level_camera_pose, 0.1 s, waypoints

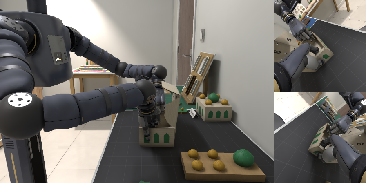R 32 333 674, 13 99 3, 6 -4 100, 8, tips 15 33 124, 24 56 126, 6 57 125, -10 40 64, -22 39 60. L 64 337 831, 3 100 -4, 28 3 96, 3, tips 18 -40 123, 23 -59 124, 8 -56 123, -10 -44 56, -23 -41 50. Base. Camera 378, 0 24 97, 100 2 0
R508583418513599503506496600008t500500500i500500500m500500500r500500500l500500500 L516584458503600496528503596003t500500500i500500500m500500500r500500500l500500500 B500500500

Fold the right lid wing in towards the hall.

R508587418512599503506497600000t501515495i498491497m500492497 L516588459502600496527504596000t502467481i498514494m498512494r500501500l501500500 B500500501
